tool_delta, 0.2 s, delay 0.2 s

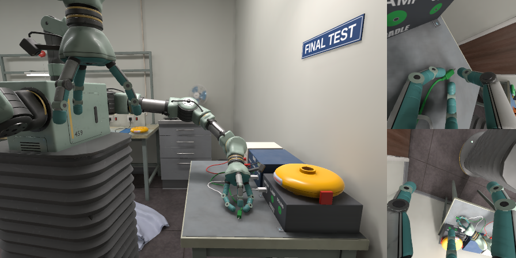R -197 36 400, 0 100 0, 19 0 98, 142, tips 0 -82 147, 71 41 147, -71 41 147. L 141 360 588, -8 59 -80, -5 -81 -59, 28, tips 0 22 147, 19 -11 146, -19 -11 146. Base. Camera 386, 0 18 98, 100 1 0

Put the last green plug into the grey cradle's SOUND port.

R500500500500500500500 L500491512500500500487t500492500i496503500m506504501 B500500500
